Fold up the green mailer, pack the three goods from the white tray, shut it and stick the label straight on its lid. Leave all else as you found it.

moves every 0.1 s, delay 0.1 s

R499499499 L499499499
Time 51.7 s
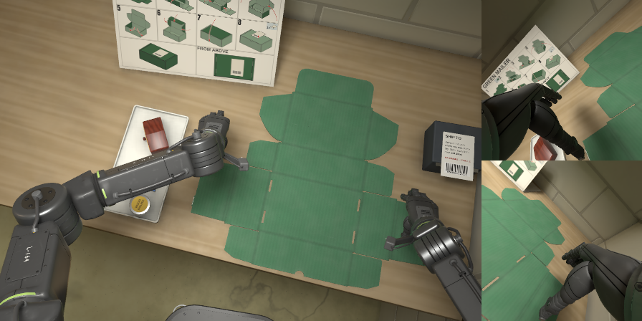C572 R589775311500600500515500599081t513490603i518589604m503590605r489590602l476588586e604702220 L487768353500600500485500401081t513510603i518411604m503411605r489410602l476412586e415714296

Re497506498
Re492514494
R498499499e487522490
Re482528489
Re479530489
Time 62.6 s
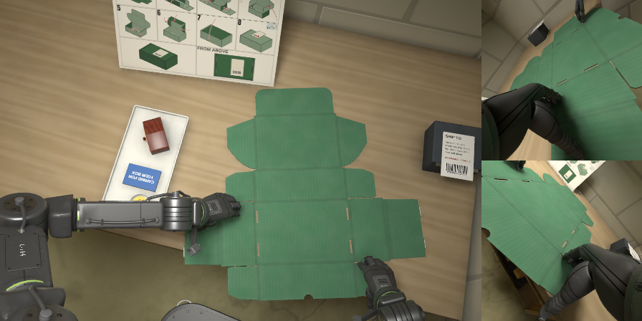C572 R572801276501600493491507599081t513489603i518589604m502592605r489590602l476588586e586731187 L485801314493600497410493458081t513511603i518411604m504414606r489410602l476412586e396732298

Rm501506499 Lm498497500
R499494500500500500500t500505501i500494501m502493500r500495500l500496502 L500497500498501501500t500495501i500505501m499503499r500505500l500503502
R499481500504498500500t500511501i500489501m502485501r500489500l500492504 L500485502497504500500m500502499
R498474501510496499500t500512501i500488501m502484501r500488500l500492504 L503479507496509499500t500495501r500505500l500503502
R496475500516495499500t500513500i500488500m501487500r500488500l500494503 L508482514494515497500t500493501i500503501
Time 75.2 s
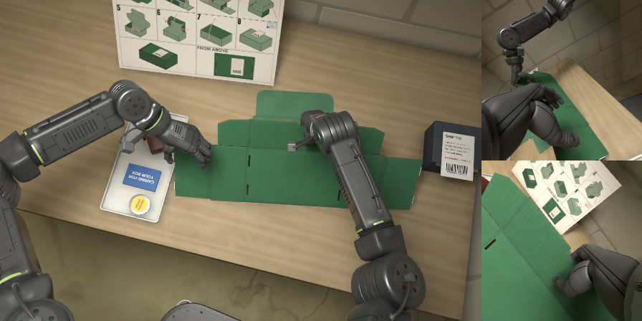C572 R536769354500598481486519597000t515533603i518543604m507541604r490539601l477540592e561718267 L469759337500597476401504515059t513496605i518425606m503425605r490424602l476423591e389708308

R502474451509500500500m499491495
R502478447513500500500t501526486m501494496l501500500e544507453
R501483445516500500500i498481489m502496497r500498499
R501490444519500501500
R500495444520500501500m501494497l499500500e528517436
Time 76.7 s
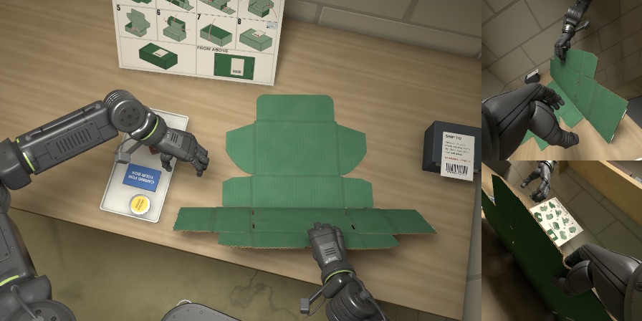C572 R538767296499593537472464589000t515532603i518542604m504540604r490537601l477540591e593725202 L467759331504597478401507513053t513494605i518428606m503428605r490428602l477429593e383707304

R501537479481492498500 L486502444504495490500t500498500i500501500m500501500
R501538485478492498500 L491504444504495489500t500492500i500505500m500503500
R500539491477494499500 L496507444504495489500t500504500i500498500m500499500
R500538495476496499500t498527486 L501511444504495490500
R499539499476498499500e494508535 L506515446504495490500
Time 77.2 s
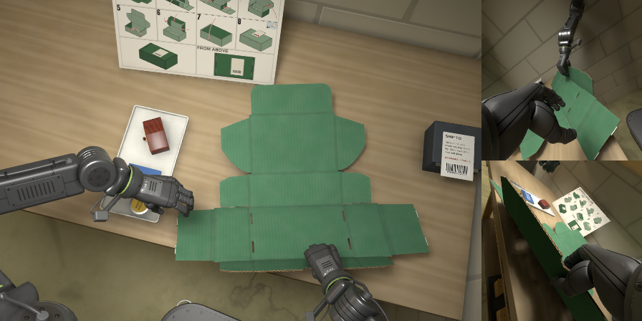C572 R538783287500599512462489592000t516532603i518543604m504540604r490537600l477540591e594722205 L462761308519597486402521506043t513487605i518432606m503431605r490429602l478430593e367701289

R499534501477500499500 L511517448504495491500
R499523503481502499500 L516520450504495491500
R499512503486503499500 L521520450504496491500
R500507502 L524521451504497490500
R500506500496501500500 L527522454504497491500
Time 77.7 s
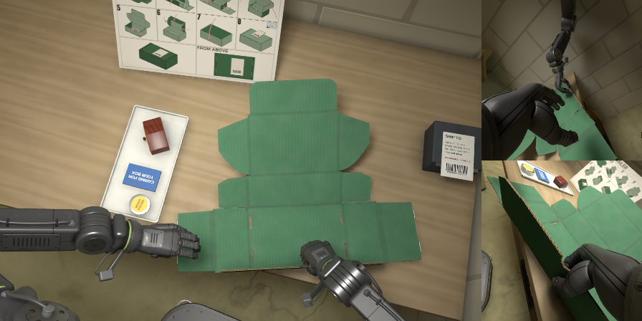C572 R538795287500599483463516591000t515531603i517542604m504540604r490537600l477540591e591726217 L468768287533594494406533501050t513492605i518429606m503429605r490429602l478430593e365704284

R500507499 L528524457504496492500
R500507499 L525522464504495493500
L516515477
hold
hold
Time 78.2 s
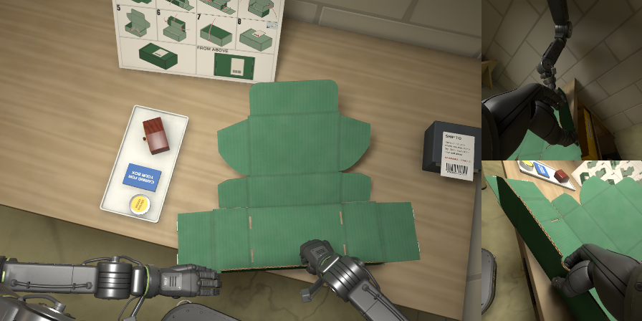C572 R538797287500598480464519591000t515531603i517542604m504540603r490537600l477540591e590727219 L479777270544590501410544498050t513492605i518429606m503429605r490429602l478430593e368726270

hold
Rt497528485i498481489m500497498
hold
hold
hold
L501500500
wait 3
R500505499
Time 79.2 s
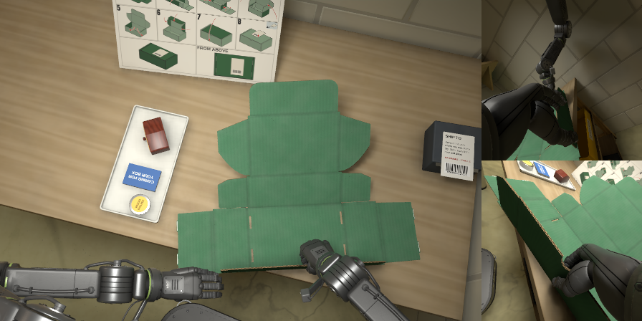C572 R538798287500598480464519591000t515531603i518542604m504539603r490537600l477540591e590727219 L479778270544590501410544498050t513492605i518429606m503429605r490429602l478430593e369727269

R500508499
Rt497528486m500498500
R500508498
Rt503530483i499485492m500495497
hold
hold
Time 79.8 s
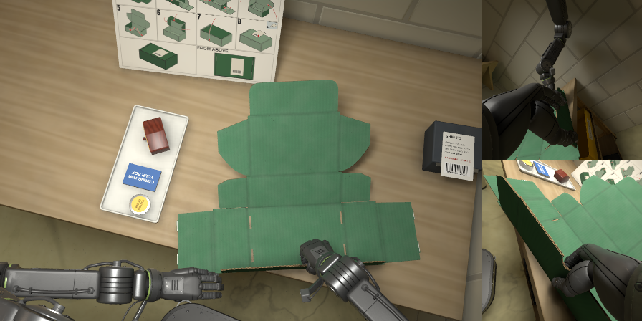C572 R538798287500598480464519591000t515531603i517542604m503539603r490537600l477540591e590727219 L479778270544590502410544498050t513492605i518429606m503429605r490429602l478430593e369727269

L508519500
L516536500500499500500
L520545500500498500500
L518539501
L511525504
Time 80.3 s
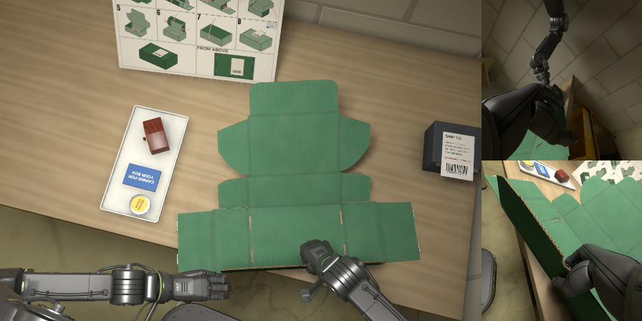C572 R538798287500598480463519591000t515532603i516542604m502538602r490537600l477540591e590727219 L484789270544590502410544497050t513492605i518429606m503429605r490429602l478430593e373734268

L504512509500499501500
L499502518499498501500
L496498526499498502500
L499496531499498502500
L504496532498497503500
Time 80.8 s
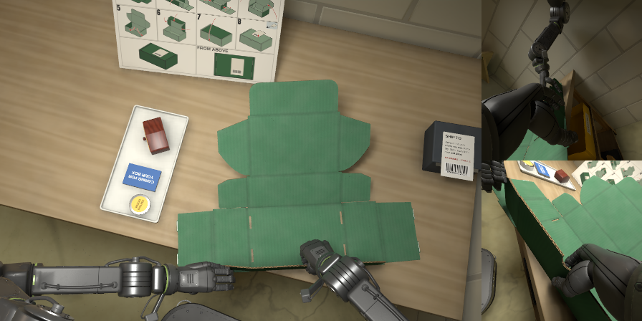C572 R538798287500598480463519591000t515532603i516542604m502539602r490537600l477540591e590727219 L485793276543590502410543494050t513492605i518429606m503429605r490429602l479430593e377737270

L513495531498497504500l498497499
L519495528497497504500l497496498
L522495525496497505500l496496498
L521495523495496505500l497495498
L517495525495497504500l499497499
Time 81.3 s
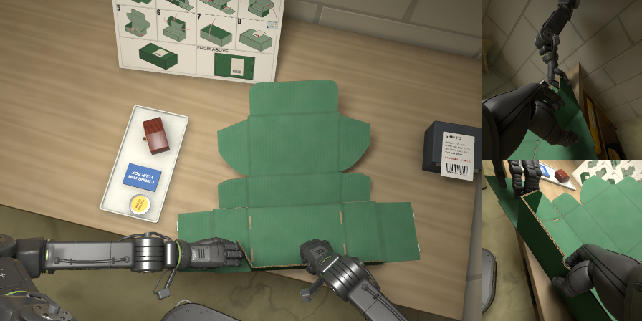C572 R538798287500598480463519591000t515532603i516542604m502538602r490537600l477540591e590727219 L491791288537593500408537489050t513492605i518429606m503429605r490430602l477430593e382736280

L513497527495497503500
L517498520494497505500l500498499e519503516
L524498509491496507500
L529498495490496509500m500498500
L530497486491496509500m500499500
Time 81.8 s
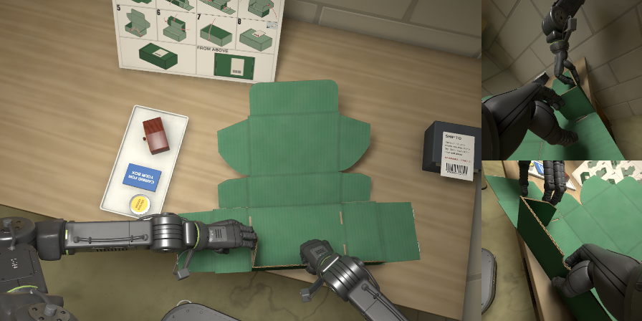C572 R538798287500598480463519591000t515532603i516542604m502538602r490537600l477540591e590727219 L498790296530595492406529481050t513492605i518430606m503430605r490429602l478430593e390737288

L526497479493497508500
L521498476494497506500
L513499482
L505497491t500504500i500494500m500497500r500496500l499494498
L492484504t500509499i500487499m500491500r500491500l499490497
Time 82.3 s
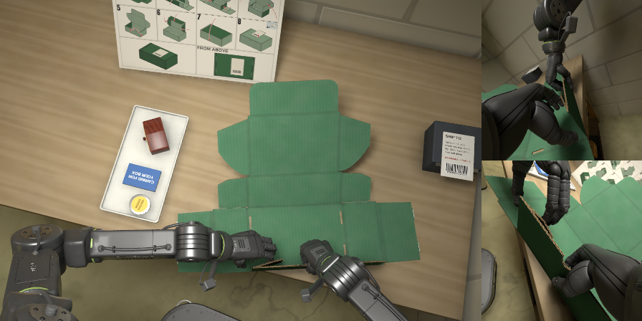C572 R538798287500598480463519591000t515532603i516542604m502538602r490537600l477540591e590727219 L507790288522596484405518474050t513492605i517430606m503429605r490429602l478430593e401745286

L479469514t500513500i501483499m500487500r500488500l499486495
L466462517499499500500i501485498r500490500
L460465515498498498500
L462478513495494495500i500500501
L467490513492490491500i500504501
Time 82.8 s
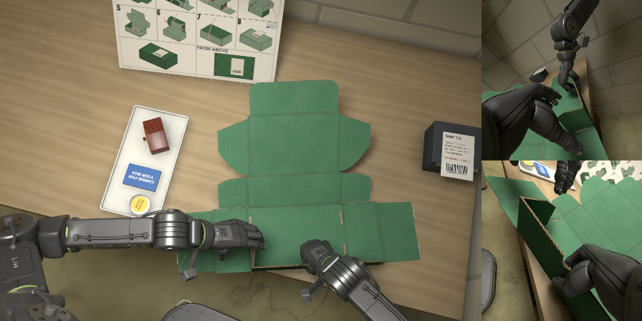C572 R538798287500598480463519591000t515532603i516542604m502538602r490537600l477540591e590727219 L498779292523596484405518473079t513505605i518411604m503416605r490416602l477416588e392737289

L473499515489487488500
L475502519488486486500
L477503523488485486500
L478504526488485487500
L481505527489486487500
